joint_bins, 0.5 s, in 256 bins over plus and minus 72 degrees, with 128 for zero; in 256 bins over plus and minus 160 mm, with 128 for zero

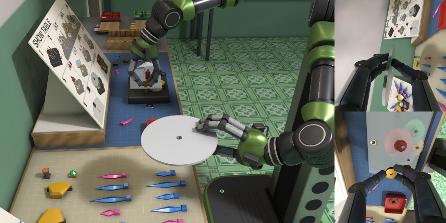R joints -22 1 81 -10 -42 -165, 499 -70 79, 0 0 -100, -98 -20 0, 15, tips 0 -17 145, 12 15 146, -12 15 147. L joints 66 -13 77 61 -80 -115, 384 336 177, 88 -45 17, 15 -8 -98, 0, tips 0 9 144, 12 -7 146, -12 -6 146. Torso joints 825. Base. Camera 528 928 625, -9 -83 -56, -100 9 2

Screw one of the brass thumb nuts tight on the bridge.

121 131 125 92 111 190 0 128 126 130 128 129 129 128 129 128 128 128 128 128 128 128 0 128 128 128 128 128 128 128 128 128 128 128 128 128
